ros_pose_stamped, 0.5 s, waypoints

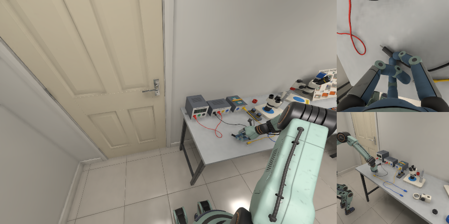R 402 -416 778, 37 31 -87, -67 -57 -49, 12, tips 0 27 98, 8 4 147, -6 2 145. Base. Camera 54 192 1498, 70 -16 -70, -22 -98 0
pose: {position: {x: 0.4020, y: -0.4164, z: 0.7778}, orientation: {x: -0.879, y: 0.406, z: -0.106, w: 0.228}}
gripper: {position: 0.0118}
thumb: {thumb_x: 0.0000, thumb_y: 0.0266, thumb_z: 0.0982}
index: {index_x: 0.0080, index_y: 0.0038, index_z: 0.1466}
middle: {middle_x: -0.0058, middle_y: 0.0021, middle_z: 0.1450}
base: {forward: 0.0000, left: 0.0000, turn_left: 0.000}

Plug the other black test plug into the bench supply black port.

pose: {position: {x: 0.4074, y: -0.4082, z: 0.8102}, orientation: {x: -0.871, y: 0.422, z: -0.110, w: 0.226}}
gripper: {position: 0.0081}
thumb: {thumb_x: 0.0000, thumb_y: 0.0269, thumb_z: 0.0991}
index: {index_x: 0.0001, index_y: 0.0022, index_z: 0.1426}
middle: {middle_x: 0.0047, middle_y: 0.0023, middle_z: 0.1402}
base: {forward: 0.0001, left: 0.0000, turn_left: 0.000}
